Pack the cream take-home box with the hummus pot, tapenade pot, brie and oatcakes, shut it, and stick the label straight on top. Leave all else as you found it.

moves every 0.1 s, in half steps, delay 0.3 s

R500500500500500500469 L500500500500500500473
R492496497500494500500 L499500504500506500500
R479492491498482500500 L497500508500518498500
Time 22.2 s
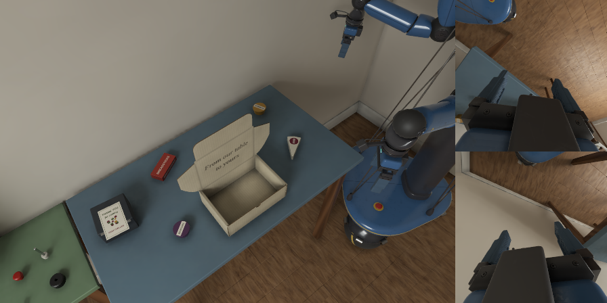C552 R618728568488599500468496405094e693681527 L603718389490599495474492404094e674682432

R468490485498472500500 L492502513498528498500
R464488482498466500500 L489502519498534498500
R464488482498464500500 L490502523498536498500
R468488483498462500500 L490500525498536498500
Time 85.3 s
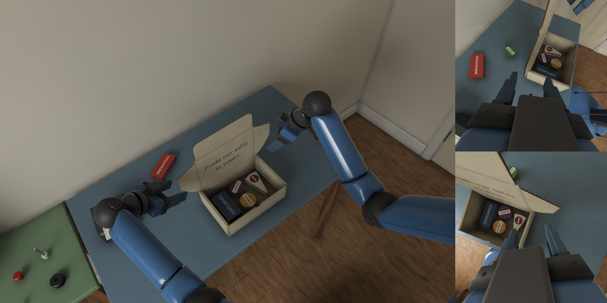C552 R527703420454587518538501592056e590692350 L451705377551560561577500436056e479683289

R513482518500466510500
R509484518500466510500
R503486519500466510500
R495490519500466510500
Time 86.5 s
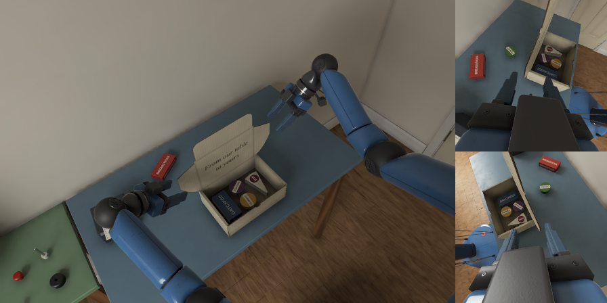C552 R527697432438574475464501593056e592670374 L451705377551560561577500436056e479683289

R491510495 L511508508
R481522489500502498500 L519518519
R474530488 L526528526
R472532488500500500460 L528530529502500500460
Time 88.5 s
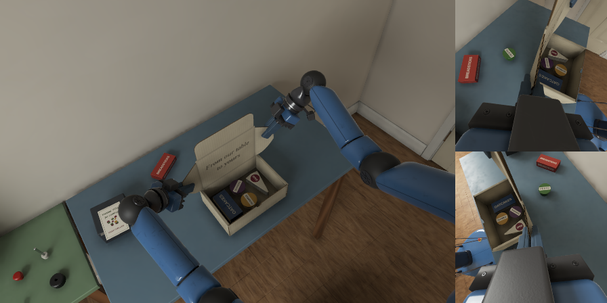C552 R519706428436574482473500596006e589676368 L459713385545560566583500444006e486687290

R498500488500538500500 L513500496502462500500
R498500486500536502500 L514500498502462500500
R498500486502536502500 L514500498502462500500
R498500486502536502500 L512500498502462502500
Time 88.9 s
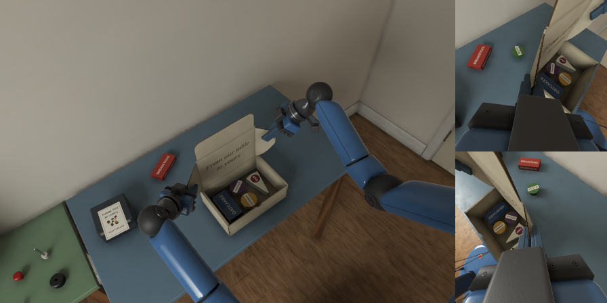C552 R519706425433574501501500600006e592687359 L462713383525560576595500469006e496697281

R496500485502536502500 L514502498504464503500
R496500485502536502500 L514502498504464503500
R496502483503536505500 L514502498504464501500
R496502485503536505500 L514502498506464501500
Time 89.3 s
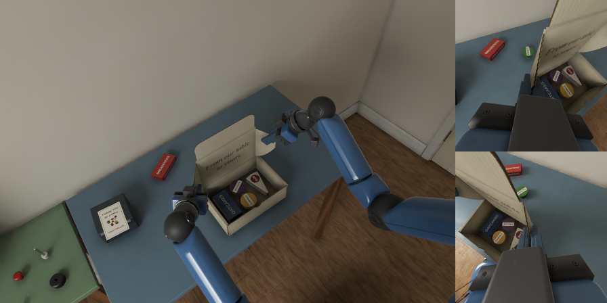C552 R519706423435573520529499596006e594695348 L464713383501559581600501497006e507704275

R494502485503536507500 L514504500506464503500
R494504485503536507500 L514504500506464503500
R495504483505534507500 L514504500508464501500
R496504483505534509500 L514506500510464502500
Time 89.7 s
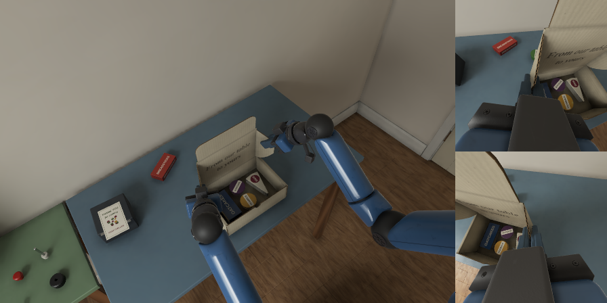C552 R519707420441570540555498584006e595700339 L468713382478555580597502525006e515707269

R496506483508532511500 L514506500512464504500
R499508482510532514500 L514508498515466506500
R501512480514528516500 L513510494521472507500
R503516478517522519500 L513514492525476510500
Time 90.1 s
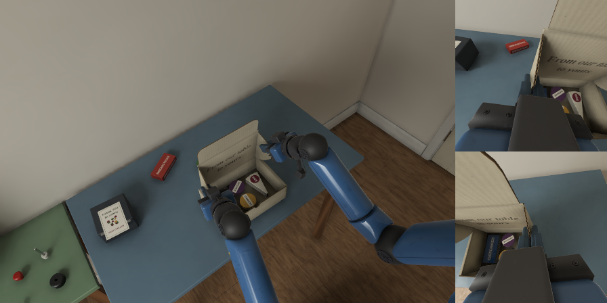C552 R518707416450565558575499566006e595704330 L471714382456549575586501550006e521709266

R509520479521512519500 L512516488526486514500
R513522480525502520500 L508516487528496518500
R515524482528492516500 L504516486525506522500
R516526486529486510500 L502516486521512523500
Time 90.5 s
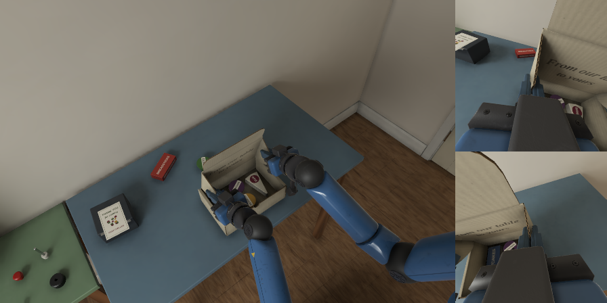C552 R519710412455550574587503550006e600708320 L474717381438532571575497566006e525710263

R514522490523488508500 L502514488515514521500
R511518492516490504517 L501512492510510516500
L501506496505504507500
hold
